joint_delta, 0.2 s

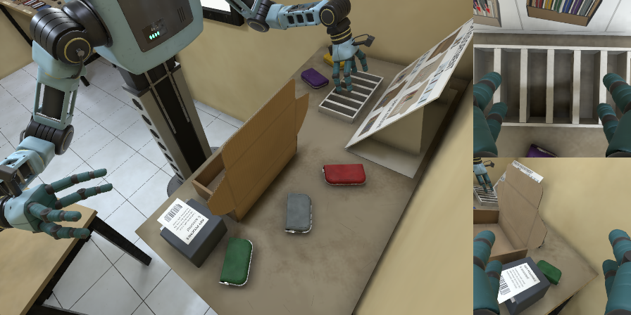R joints -22 31 56 103 121 -90 0, 364 -430 279, 66 74 -13, 73 -58 36, 112, tips 19 -66 131, 19 66 131, -19 66 131, -19 -66 131. L joints 8 36 -1 103 34 -84 100, 513 370 83, 41 1 -91, 2 -100 0, 103, tips 19 60 131, 19 -59 131, -19 -59 131, -19 59 131. Torso joints 721. Base. Camera 770 -396 659, -49 39 -78, 75 64 -16

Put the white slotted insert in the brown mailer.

L504492489469494526486499t500500500i500500500m500500500r500500501 B500500500
